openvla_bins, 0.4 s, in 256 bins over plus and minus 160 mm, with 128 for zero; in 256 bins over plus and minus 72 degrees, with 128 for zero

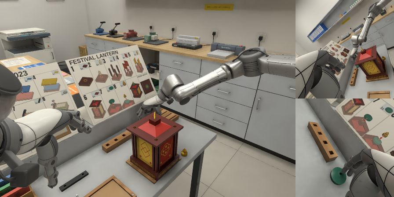R 10 117 977, 1 90 44, -98 -8 19, 62, tips 12 11 134, 25 89 135, 7 91 135, -11 43 71. L -160 113 406, 9 69 72, -21 72 -67, 104, tips 9 10 133, 25 -112 135, 6 -113 135, -11 -113 131. Base. Camera 584, -2 -89 -45

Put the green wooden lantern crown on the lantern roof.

101 125 128 128 120 123 155 128 128 128 128 129 128 128 128 128 128 128 128 128 128 128 128 128 128 255 128 128 128 128 128 128 128 128 128 128 128 128 128 128 128
